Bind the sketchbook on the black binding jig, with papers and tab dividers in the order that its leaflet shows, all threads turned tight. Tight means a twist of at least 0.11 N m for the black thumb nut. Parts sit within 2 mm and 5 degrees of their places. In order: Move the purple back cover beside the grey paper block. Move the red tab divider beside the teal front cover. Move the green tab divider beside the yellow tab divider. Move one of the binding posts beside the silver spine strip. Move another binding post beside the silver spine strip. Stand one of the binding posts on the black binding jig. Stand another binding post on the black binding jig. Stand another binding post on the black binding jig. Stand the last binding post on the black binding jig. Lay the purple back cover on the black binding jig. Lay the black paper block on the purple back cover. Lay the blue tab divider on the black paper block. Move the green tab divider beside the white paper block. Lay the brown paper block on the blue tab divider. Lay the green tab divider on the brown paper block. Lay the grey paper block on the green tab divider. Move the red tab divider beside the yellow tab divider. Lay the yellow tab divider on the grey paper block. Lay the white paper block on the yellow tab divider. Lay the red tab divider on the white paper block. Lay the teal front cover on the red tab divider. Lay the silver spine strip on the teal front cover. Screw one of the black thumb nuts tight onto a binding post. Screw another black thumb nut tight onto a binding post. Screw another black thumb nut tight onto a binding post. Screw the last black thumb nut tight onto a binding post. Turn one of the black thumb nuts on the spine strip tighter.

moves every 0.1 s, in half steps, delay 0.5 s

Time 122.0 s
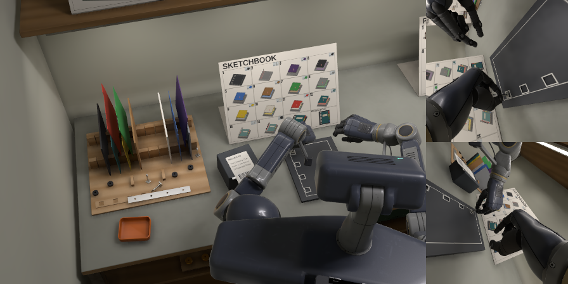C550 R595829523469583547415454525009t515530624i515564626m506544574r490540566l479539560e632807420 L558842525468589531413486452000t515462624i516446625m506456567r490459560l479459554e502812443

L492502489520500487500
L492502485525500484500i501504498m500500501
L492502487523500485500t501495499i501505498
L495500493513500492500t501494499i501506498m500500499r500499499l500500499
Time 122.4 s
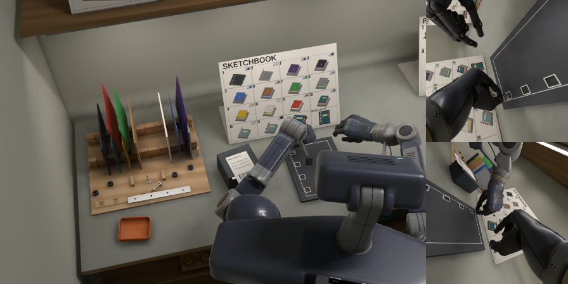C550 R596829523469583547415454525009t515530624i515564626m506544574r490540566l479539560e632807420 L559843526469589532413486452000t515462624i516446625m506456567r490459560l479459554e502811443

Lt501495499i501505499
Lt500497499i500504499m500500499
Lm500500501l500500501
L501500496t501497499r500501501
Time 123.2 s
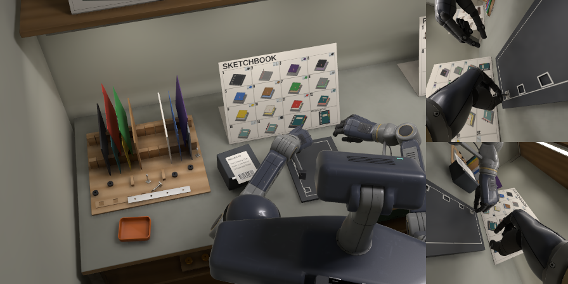C550 R595829523469583547415454525009t515530624i515564626m506544574r490540566l479539560e632806420 L557843524479585548413505452000t515463624i516446625m506456566r490458559l478459553e498820431

hold
hold
Lt500498499i500502499
Lt499500500i500501500
Lt500502500i500498500
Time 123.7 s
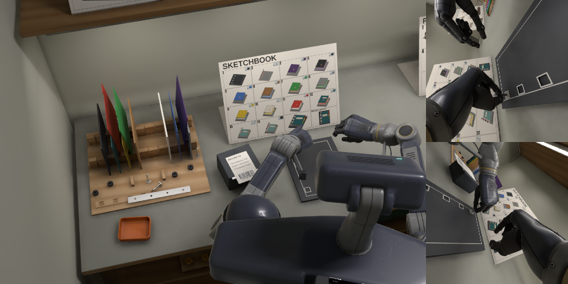C550 R595829523469583547415454525009t515530624i515564626m506544574r490540566l479539560e632807420 L558843524479585548413505452000t515463624i516447625m506456567r490459560l478459554e498820431

Lt500503500i499497500
Lt501504500i500496500
Lt500505500i499493500m500500502r500500502l500500501
Lt500503500i499494500l501501503
Li499495500m500499503l501502503
Lm500500502r500500502l501501503
Lm500500502r500500502l500500502
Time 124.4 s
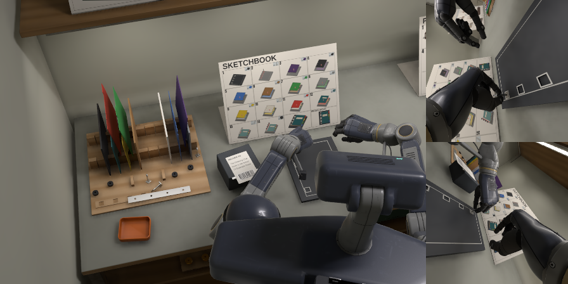C550 R595829523469583547415454525009t515530624i515564626m506544574r490540566l479539560e632807420 L558843524479585548413505452000t515465624i516445625m506456567r490459560l478459554e498820431

Lm500500502l500500502
Lm500500502r500500502
L501492496
L501480492m500500501
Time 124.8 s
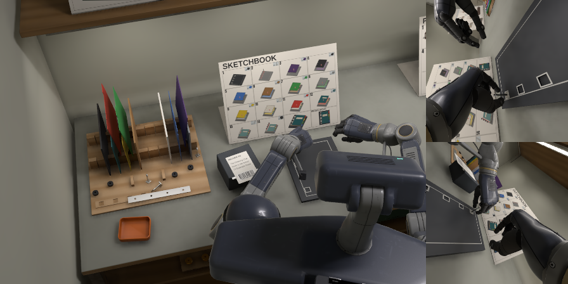C550 R595829523469583547415454525009t515530624i515564626m506544574r490540566l479539560e632807420 L558843524479585548413505452007t515469624i515438625m506455570r490459562l479461557e498820431

L504460485m500501501r500501501
L507440479
L492434476500498500500m500501501
L457442475500494500500
L427458476500490502500
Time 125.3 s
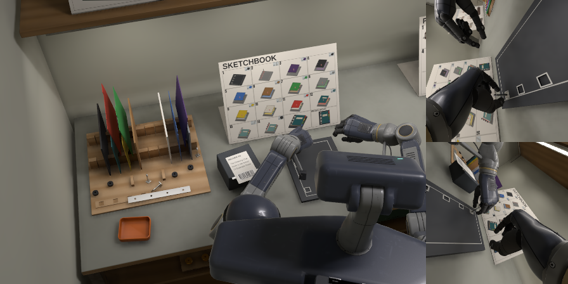C550 R595829523469583547415454525009t515530624i515564626m506544574r490540566l479539560e632807420 L558842524479585548413505452008t515469624i515437625m507456573r490459565l479461559e498820431

L410472478500488502500
L404478479500486502500
L402482478500486502500
L402486476499486504500e477510468
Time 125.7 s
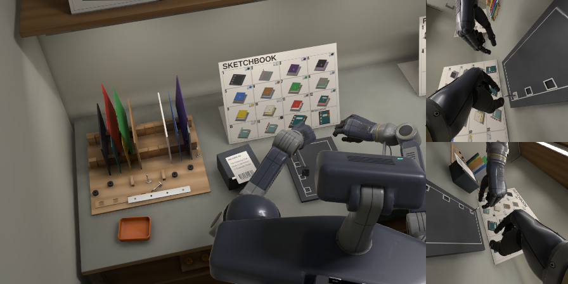C550 R596829523469583547415454525009t515530624i515564626m506544574r490540566l479539560e632807420 L556830520478585548413506451007t515469624i515437625m507457574r490460566l479461559e497819431

L402486478499486504500
L402490478500486502500
L402492478500486502500
L402496478499486504500
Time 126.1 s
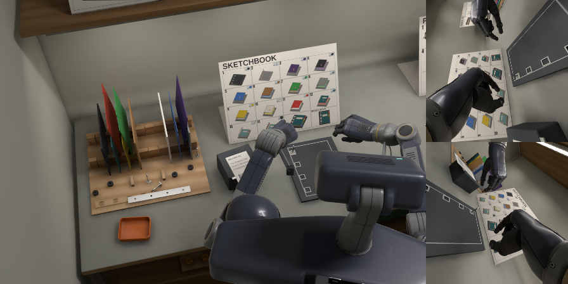C550 R595829523469583547415454524009t515530624i515564626m506544574r490540566l479539560e632807420 L537824515473585546418505443007t515469624i515437625m507457574r490460566l479461559e492822423

L402500478499486504500
L402504478500486502500
L402504478500486502500
L402506476500486502500
